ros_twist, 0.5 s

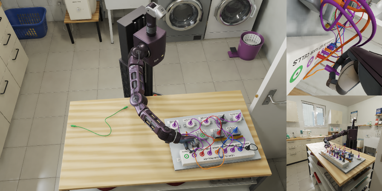R 727 -357 113, 92 -17 -34, 21 98 6, 1, tips 15 29 90, 15 48 92, 5 38 53, -9 36 47, -18 35 42. Base. Camera 984 -978 1427, -44 42 -79, 71 70 -3

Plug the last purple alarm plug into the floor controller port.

twist: {linear: {x: 0.011, y: -0.004, z: -0.024}, angular: {x: -0.06, y: 0.01, z: 0.00}}
gripper: {position: 0.000}
thumb: {thumb_x: 0.000, thumb_y: 0.000, thumb_z: 0.000}
index: {index_x: 0.000, index_y: 0.000, index_z: 0.000}
middle: {middle_x: 0.000, middle_y: 0.000, middle_z: 0.000}
ring: {ring_x: 0.000, ring_y: 0.000, ring_z: 0.000}
little: {little_x: 0.000, little_y: 0.000, little_z: 0.000}
cmd_vel: {linear: {x: 0.000, y: 0.000}, angular: {z: 0.000}}
